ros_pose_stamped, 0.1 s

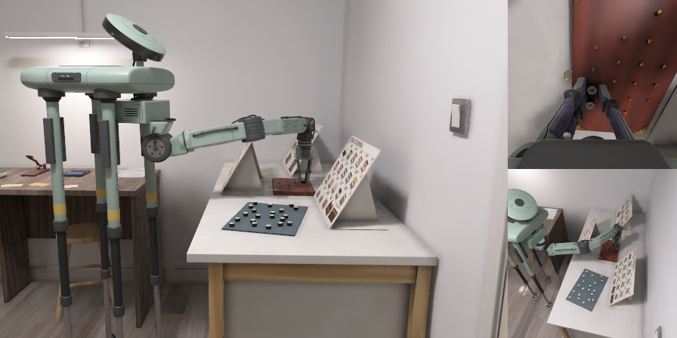R 718 443 48, 0 0 -100, -94 -34 0, 21. Base. Camera 1022 -1515 462, -26 95 -19, 96 27 1
pose: {position: {x: 0.7185, y: 0.4426, z: 0.0476}, orientation: {x: 0.820, y: -0.572, z: 0.000, w: 0.002}}
gripper: {position: 0.0212}
base: {forward: 0.0000, left: 0.0000, turn_left: 0.000}

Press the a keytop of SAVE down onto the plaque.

pose: {position: {x: 0.7185, y: 0.4426, z: 0.0566}, orientation: {x: 0.820, y: -0.572, z: 0.000, w: 0.002}}
gripper: {position: 0.0083}
